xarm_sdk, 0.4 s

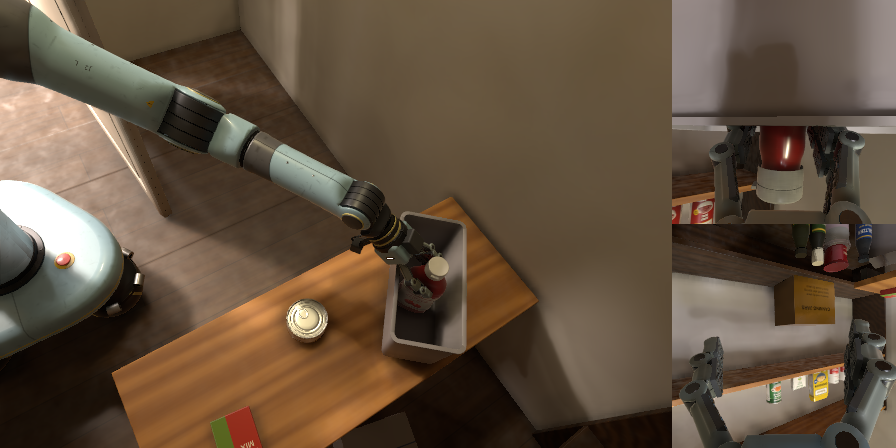R 605 -227 146, 72 48 -50, -56 83 0, 104. L 640 775 143, 62 44 -65, -57 82 1, 49. Camera 780 368 928, -37 34 -86, 52 84 11
right.set_servo_cartesian([605.0, -227.4, 146.4, -179.5, 59.9, -145.5])
right.set_gripper_position(850)
left.set_servo_cartesian([639.6, 774.6, 143.3, 179.2, 49.5, -145.9])
left.set_gripper_position(403)

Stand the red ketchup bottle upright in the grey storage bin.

right.set_servo_cartesian([605.4, -227.0, 146.6, -179.3, 60.0, -145.3])
left.set_servo_cartesian([639.1, 775.4, 138.7, 179.4, 49.0, -145.8])
left.set_gripper_position(536)
